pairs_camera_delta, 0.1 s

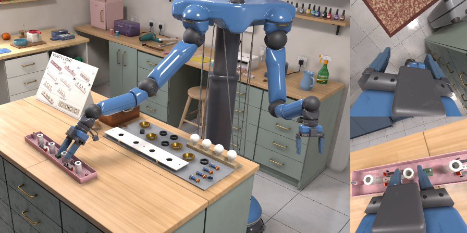R -490 165 1840, -53 83 -16, -70 -33 64, 46. L 627 161 1929, 2 98 18, -100 4 -6, 94. Base. Camera 999, 4 -90 -43

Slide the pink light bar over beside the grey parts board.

R: position x=+0 y=+4 z=+2 | L: position x=+0 y=+0 z=+0
